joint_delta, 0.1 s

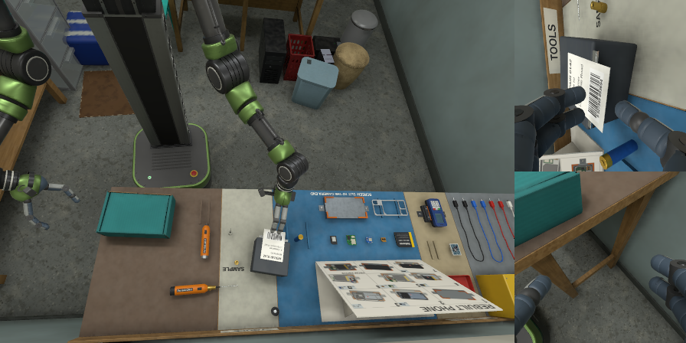R joints 26 7 72 44 -105 0, 523 -252 69, 54 44 -72, 73 -67 13, 95, tips 0 -57 145, 12 56 147, -12 55 147. L joints 31 25 53 12 -68 -52, 665 449 90, 78 -24 -58, -55 17 -82, 28, tips 0 23 145, 12 -22 147, -12 -22 147. Torso joints 785. Base. Camera 819 251 958, -38 17 -91, 15 98 12

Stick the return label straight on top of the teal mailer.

R500500500500500500499t500500500i500500500m500500500 L489523452499527507501t500500500i500500500m500500500 B500500500
